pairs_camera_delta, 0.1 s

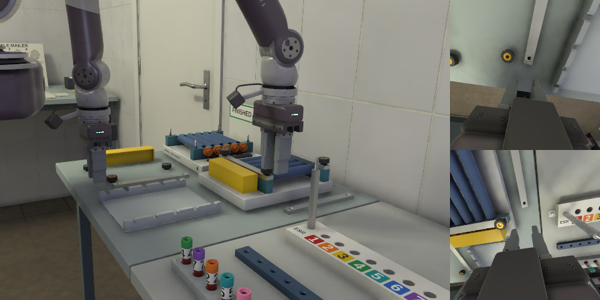R 97 29 811, -2 97 26, 53 23 -82, 30. L -290 55 940, -2 97 26, 51 23 -83, 31. Base. Camera 339, 3 -97 -25

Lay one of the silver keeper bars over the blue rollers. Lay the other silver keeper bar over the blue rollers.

R: position x=+3 y=+2 z=+3 rotation rx=-0.1 ry=+0.0 rz=+0.2 | L: position x=+3 y=+1 z=+2 rotation rx=-0.1 ry=-0.1 rz=+0.1 | base forward=+35 left=-1 turn_left=-0.1
